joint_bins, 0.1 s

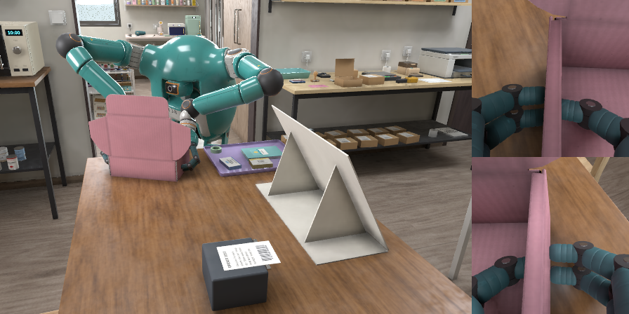R joints 128 50 -122 118 -146 58 29, 568 -96 15, 66 6 -75, 9 -100 0, 4, tips 0 -16 130, 12 6 130, -12 5 130. L joints 104 59 -93 123 -148 79 15, 553 134 21, 68 5 -73, 5 -100 -2, 5, tips 0 12 128, 12 -10 130, -12 -9 130. Torso joints 370. Base. Camera 1648 544 545, -91 -18 -38, -20 98 2

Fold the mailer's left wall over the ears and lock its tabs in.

129 128 129 128 131 128 128 0 128 127 129 128 129 129 128 129 129 129 129 129 128 131 127 127 0 128 128 128 128 128 128 128 128 128 128 128 128 128
